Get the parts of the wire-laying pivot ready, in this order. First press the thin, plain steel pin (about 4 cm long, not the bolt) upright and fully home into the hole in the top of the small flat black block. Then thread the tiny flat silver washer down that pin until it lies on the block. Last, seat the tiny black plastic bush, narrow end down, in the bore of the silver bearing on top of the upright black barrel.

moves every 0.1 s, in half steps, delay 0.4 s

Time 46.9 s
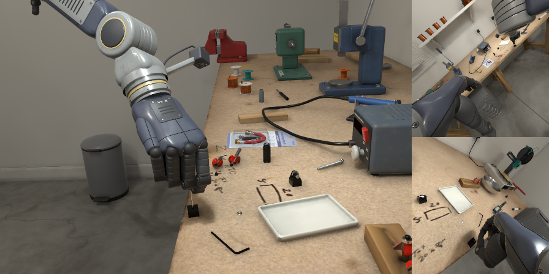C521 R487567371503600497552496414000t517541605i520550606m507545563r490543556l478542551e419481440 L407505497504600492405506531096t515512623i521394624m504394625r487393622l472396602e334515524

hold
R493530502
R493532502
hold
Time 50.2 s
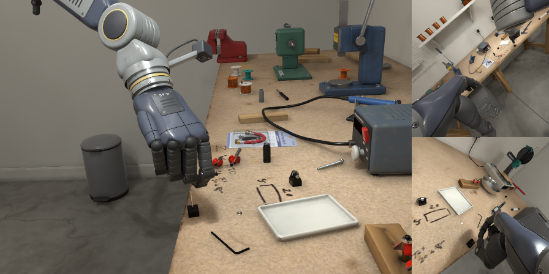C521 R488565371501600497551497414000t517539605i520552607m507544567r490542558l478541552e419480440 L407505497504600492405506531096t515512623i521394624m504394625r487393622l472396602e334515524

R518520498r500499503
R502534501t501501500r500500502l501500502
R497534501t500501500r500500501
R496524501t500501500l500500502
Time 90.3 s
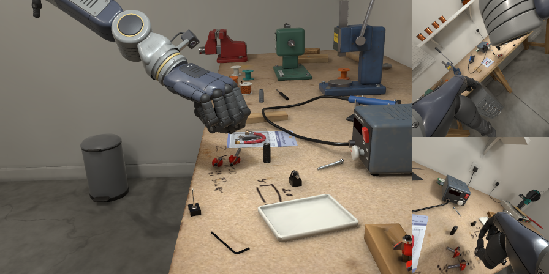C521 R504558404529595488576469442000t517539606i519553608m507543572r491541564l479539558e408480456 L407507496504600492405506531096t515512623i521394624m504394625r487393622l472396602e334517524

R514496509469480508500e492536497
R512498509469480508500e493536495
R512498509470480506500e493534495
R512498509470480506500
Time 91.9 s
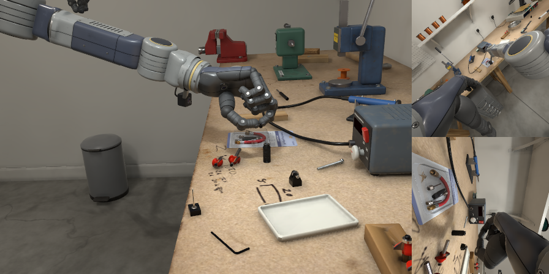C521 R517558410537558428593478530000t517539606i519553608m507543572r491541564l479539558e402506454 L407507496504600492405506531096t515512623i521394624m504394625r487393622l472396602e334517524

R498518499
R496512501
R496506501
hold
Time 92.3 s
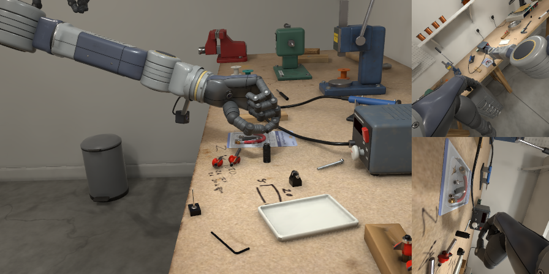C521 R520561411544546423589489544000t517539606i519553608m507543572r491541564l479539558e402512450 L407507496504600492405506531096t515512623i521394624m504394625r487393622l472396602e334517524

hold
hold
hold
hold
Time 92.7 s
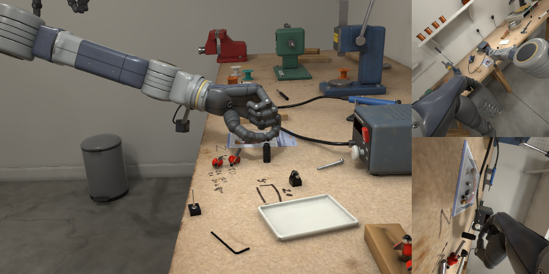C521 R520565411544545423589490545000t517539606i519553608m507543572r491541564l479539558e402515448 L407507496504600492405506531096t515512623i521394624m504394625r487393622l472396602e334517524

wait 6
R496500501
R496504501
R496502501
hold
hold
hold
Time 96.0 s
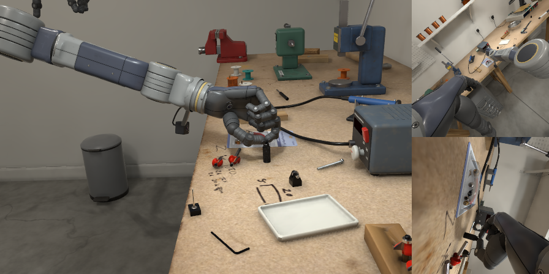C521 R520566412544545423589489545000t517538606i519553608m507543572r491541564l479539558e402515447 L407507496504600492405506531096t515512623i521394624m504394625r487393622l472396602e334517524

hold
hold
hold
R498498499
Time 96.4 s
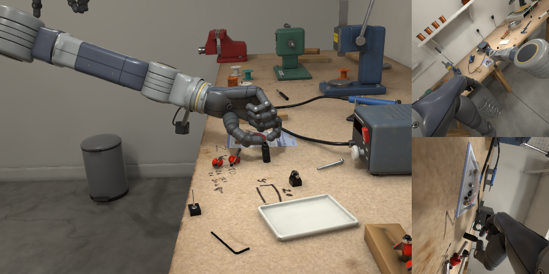C521 R520566412544545423589489545002t517534606i518558608m507543572r491541564l479539558e402515447 L407507496504600492405506531096t515512623i521394624m504394625r487393622l472396602e334517524

hold
R497498501
R499498502
hold
hold
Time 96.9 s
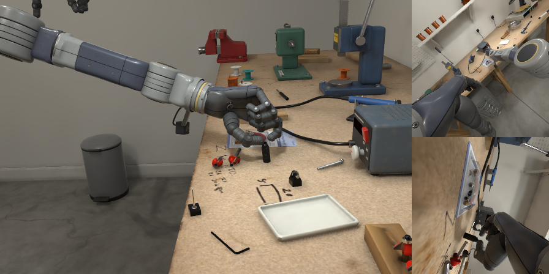C521 R520566411544545423589489545002t517534606i518559608m507543572r491541564l479539558e402515447 L407507496504600492405506531096t515512623i521394624m504394625r487393622l472396602e334517524

R499496502
hold
hold
hold
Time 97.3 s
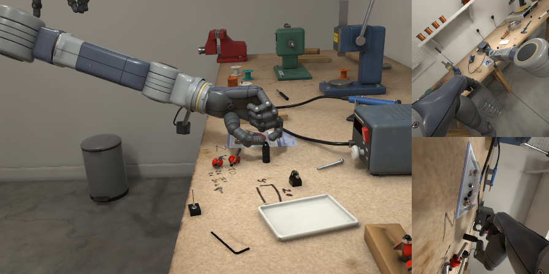C521 R520566412544545423589490545002t517534606i518559608m507543572r491541564l479539558e402515447 L407507496504600492405506531096t515512623i521394624m504394625r487393622l472396602e334517524

R498494499
Rt501501501m500500501r500500501l500500501
Rm500500502
R496496501t500501500r500500501
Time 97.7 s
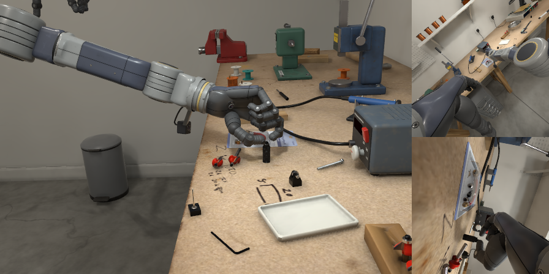C521 R521566412544545423589489545002t517534606i518559608m507543572r491541564l479539558e402515447 L407507496504600492405506531096t515512623i521394624m504394625r487393622l472396602e334517524

Rl500500501
Rr500500501
hold
hold
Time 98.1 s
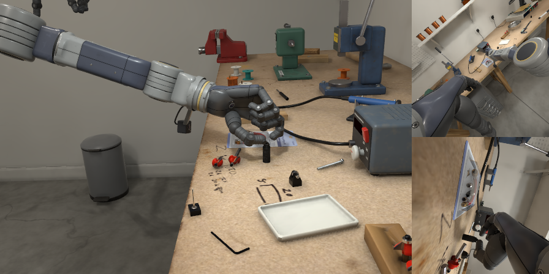C521 R521565412544545423589489545001t518535607i518559608m507543573r491541565l479539559e403515447 L407507496504600492405506531096t515512623i521394624m504394625r487393622l472396602e334517524

hold
hold
hold
hold
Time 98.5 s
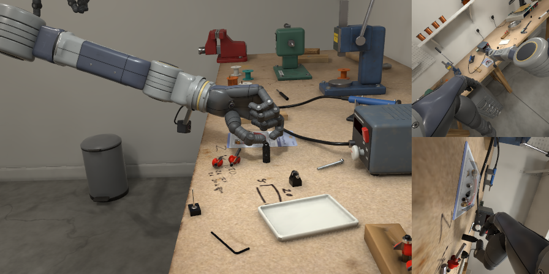C521 R521565412544545423589489545001t517535606i518559608m507543574r491541566l479539560e402515447 L407507496504600492405506531096t515512623i521394624m504394625r487393622l472396602e334517524

hold
hold
hold
hold
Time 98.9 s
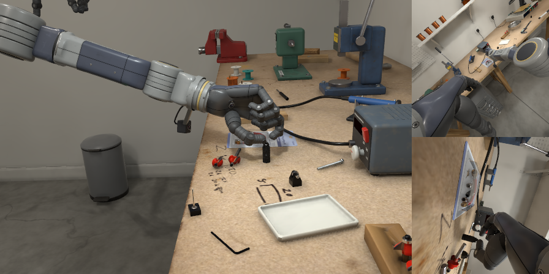C521 R521565412544545423589489545001t517535606i518559608m507543574r491541566l479539560e402515447 L407507496504600492405506531096t515512623i521394624m504394625r487393622l472396602e334517524

hold
hold
hold
hold
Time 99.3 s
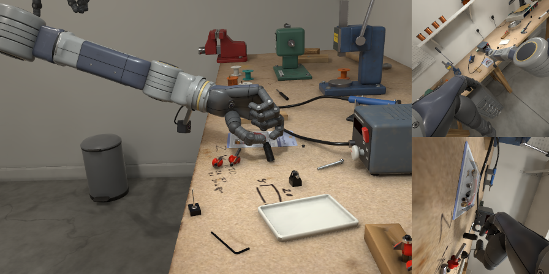C521 R521565412544545423589489545001t517535606i518559608m507543574r491541566l479539560e402515447 L407507496504600492405506531096t515512623i521394624m504394625r487393622l472396602e334517524

hold
hold
hold
hold
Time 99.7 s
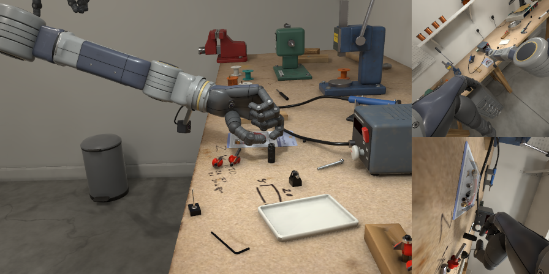C521 R521565412544545423589489545001t517535606i518559608m507543574r491541566l479539560e402515447 L407507496504600492405506531096t515512623i521394624m504394625r487393622l472396602e334517524

hold
hold
hold
hold
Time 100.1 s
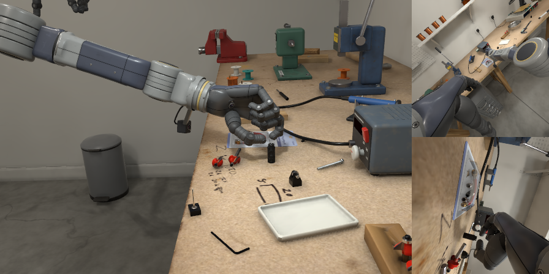C521 R521565412544545423589489545001t517535606i518559608m507543574r491541566l479539560e402515447 L407507496504600492405506531096t515512623i521394624m504394625r487393622l472396602e334517524

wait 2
R496490499
R496480499
R497466501
R497458501502500501500
R497456497508498503500
R498460495513496505500
R499458496517494506500
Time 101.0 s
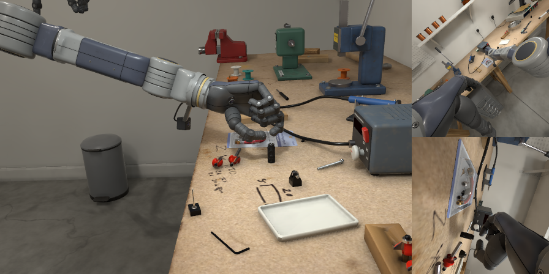C521 R521563412544545423589489545001t517535606i518559608m507543574r491541566l479539560e402514448 L407507496504600492405506531096t515512623i521394624m504394625r487393622l472396602e334517524

R501456496521492507500
R501454496523492508500
R503452499524492509500
R503452503528490510500e545366440
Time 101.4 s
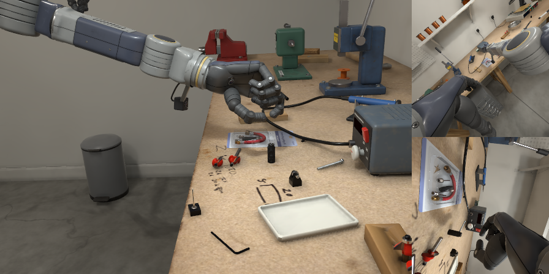C521 R521554412545552427588489546001t517535606i518559608m507543574r491541566l479539560e404504453 L407507497504600492405506531096t515512623i521394624m504394625r487393622l472396602e334517524

R504454508528490510500e539378422
R503464510523492508500e528408423
R503470510517494506500e519440437
R505474508516494504500e510470461
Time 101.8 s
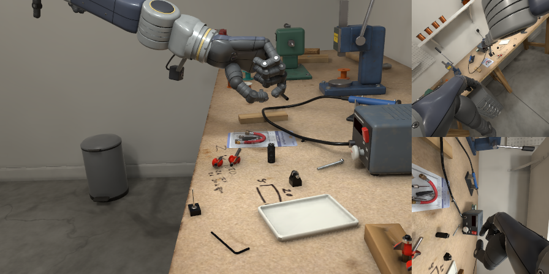C521 R522545412545566440586486549001t517535606i518559608m507543574r491541566l479539560e412479451 L407507496504600492405506531096t515512623i521394624m504394625r487393622l472396602e334517524

R504478508516494504500e505488481
R500478511518492509500e507486475
R503474514522492510500e508484467
R505474515524492509500e506494477
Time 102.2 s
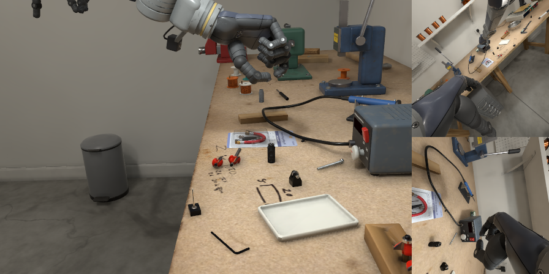C521 R524538414545577454584482552001t517535606i518559608m507543574r491541566l479539560e418458437 L407507496504600492405506531096t515512623i521394624m504394625r487393622l472396602e334517524

R503478516523492508500e507510492
R505482517519494507500e508516495
R503488516517494506500e506518496
R498492510e505512498
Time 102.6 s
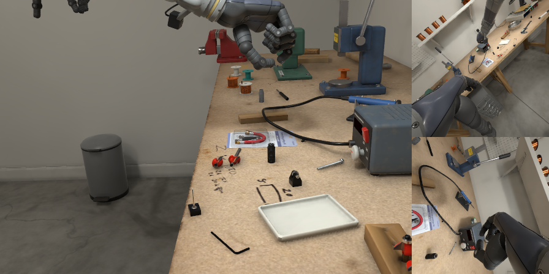C521 R526533418542585469582479554001t517535606i518559608m507543574r491541566l479539560e419454431 L407507497504600492405506531096t515512623i521394624m504394625r487393622l472396602e334517524

hold
R496496501502500501500
R496496501
hold
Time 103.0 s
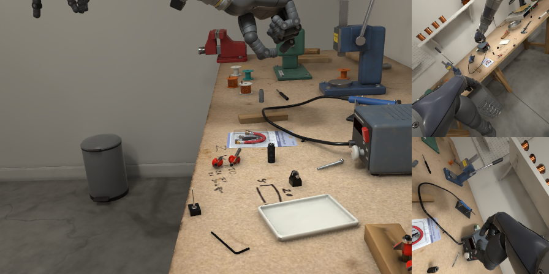C521 R527531422539591483580476554001t517535606i518559608m507543574r491541566l479539560e420456430 L407507496504600492405506531096t515512623i521394624m504394625r487393622l472396602e334517524

hold
Rt510504502i499505504m499501503r499499501
Rt532518500i498529511m498506526r499499515l500499503
Rt543535490i499561504m496545551r497519544l497505527
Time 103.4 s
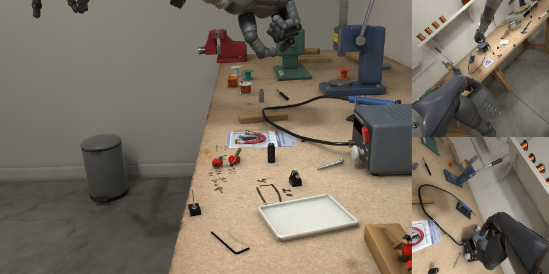C521 R527530422538591484580476554001t517535606i518559608m507543574r491541566l479539560e420456430 L407507496504600492405506531096t515512623i521394624m504394625r487393622l472396602e334517524

Rt535547477i504573484m498598531r493569549l489537544
Rt511550468i508550479m500600498r493600515l476571527
Rt495536475i509521484r496577489l484575496
Rt493519483i506506494l495541486
Rt495504498i504499501m500497502r500506495l500515489
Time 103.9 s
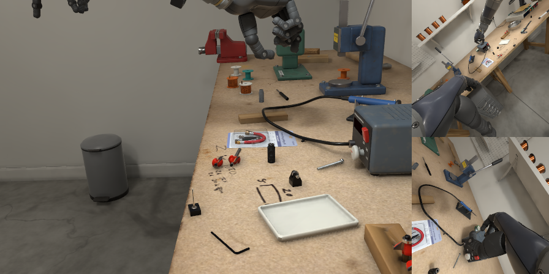C521 R527530422538591484580476554006t549551607i516592620m504552606r489540587l482539569e420456430 L407507496504600492405506531096t515512623i521394624m504394625r487393622l472396602e334517524

Rt496493510i503491509m500452522r501483510l501498502
Rt489485518i502477519m501403504r504429513l506466515
Rt480480517i501473519m501402456r507403477l515426499
Rt477484510m500444439r506426444l517429466
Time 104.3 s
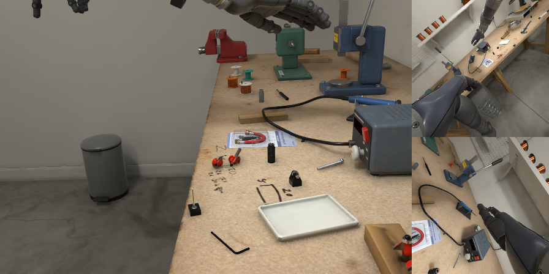C521 R527530422538591484580476554030t561602574i526642599m504651605r483638604l459616591e420456430 L407507496504600492405506531096t515512623i521394624m504394625r487393622l472396602e334517524

Rt485490504i500489505r503471449l505458454
Rt492497501l505491470
Rt499498501m500500496r500500493l503500491
Rr500501495l501501495
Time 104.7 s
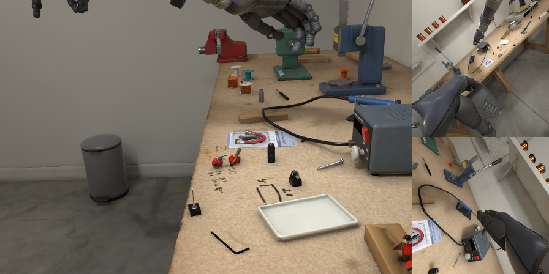C521 R527530422538591484580476554000t548588591i529621616m505553607r487565614l473578604e420456430 L407507496504600492405506531096t515512623i521394624m504394625r487393622l472396602e334517524

R496504501l501501496 L496504501
R496516501t500499500e502522501 L496516501e500516500
R496528499e502538501 L497530501e502530501
R496540499e502546501 L498540499e502540501
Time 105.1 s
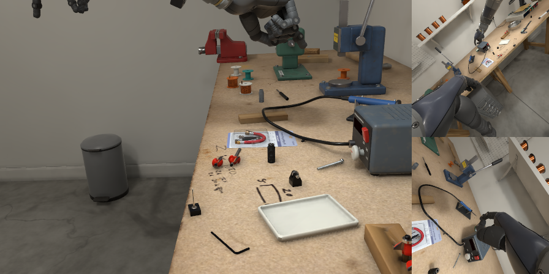C521 R527530422538591484580476554000t532580594i529610621m505540565r490536562l477536559e420456430 L407507496504600492405506531096t515512623i521394624m504394625r487393622l472396602e334517524

R497548501e502550501 L498548499e498546499
R496546501e502550501 L496548501e496546499
R494540498e502546501 L496542501e498542499
R494536500e502544501 L496538501e500538500
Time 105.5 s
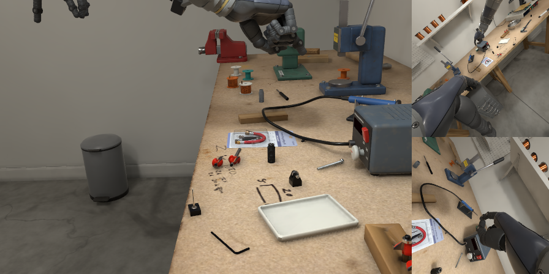C521 R527534422538591484580476554000t533578595i529610621m505540564r490537559l478537555e420460430 L407511497504600492405506531096t515512623i521394624m504394625r487393622l472396602e334520524

R496534501e500542500 L496534499e502536501
R496534501e502544501 L496536499e502536501
R496536499e502544501 L497538501e502538501
R496538501e502546501 L497538501e502540501
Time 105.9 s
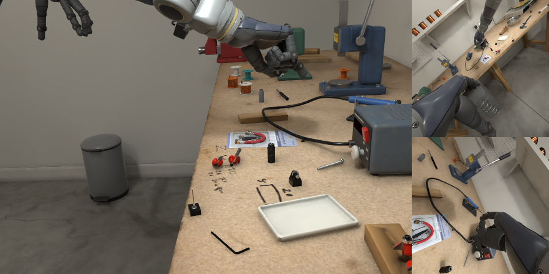C521 R527544422538591484580476554000t533578595i529610621m505540564r490537559l478537555e420470430 L407520497504600492405506531096t515512623i521394624m504394625r487393622l472396602e333530524

R496538501e502546501 L496538501e502540501
R496540501e502548501 L496542499e500542500
R496540499e502548501 L496540499e500542500
R496538499e502546501 L497538501e501540498
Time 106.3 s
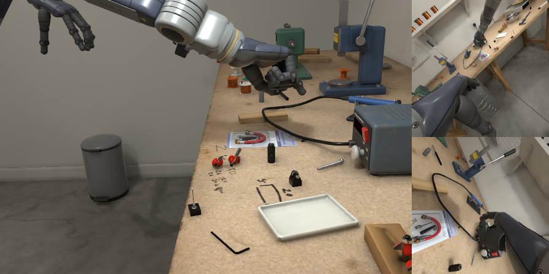C521 R527552422538591484580476554000t533578595i529610621m505540564r490537558l478537555e420478430 L407529496504600492405506531096t515512623i521394624m504394625r487393622l472396602e333539524

R496532501e500540500 L497532501e503536499
R496520501e497534501 L496524501e506528502
R497506501
R497498501
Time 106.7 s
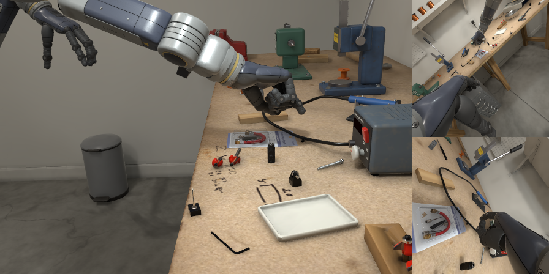C521 R527563422538591484580476554000t533578595i529610621m505540564r490537558l478537555e420488430 L407539496504600492405506531096t515512623i521394624m504394625r487393622l472396602e333548524

L498498499
hold
hold
R496502501489504502500
